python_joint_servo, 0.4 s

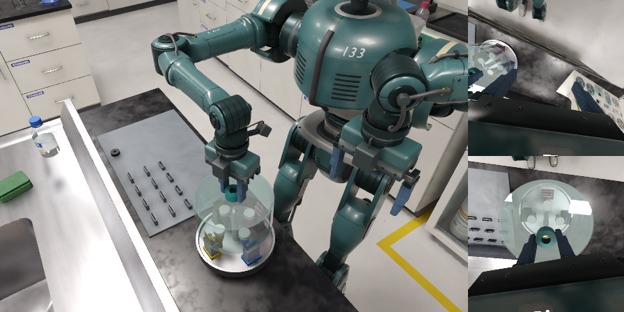R joints 91 13 -88 93 -89 93 -109, 431 10 201, 0 0 -100, -14 99 0, 37. L joints -22 126 40 125 125 -82 52, 334 249 325, 0 0 -100, 0 100 0, 110. Torso joints 465. Base. Camera 783 417 797, -49 -55 -67, -73 68 -3
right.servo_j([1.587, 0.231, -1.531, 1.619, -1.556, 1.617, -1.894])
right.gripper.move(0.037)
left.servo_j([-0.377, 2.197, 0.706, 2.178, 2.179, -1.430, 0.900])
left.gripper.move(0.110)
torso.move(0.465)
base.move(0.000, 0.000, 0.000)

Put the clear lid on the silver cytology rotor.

right.servo_j([1.536, 0.234, -1.570, 1.623, -1.609, 1.567, -1.893])
right.gripper.move(0.000)
left.servo_j([-0.376, 2.196, 0.705, 2.179, 2.178, -1.430, 0.901])
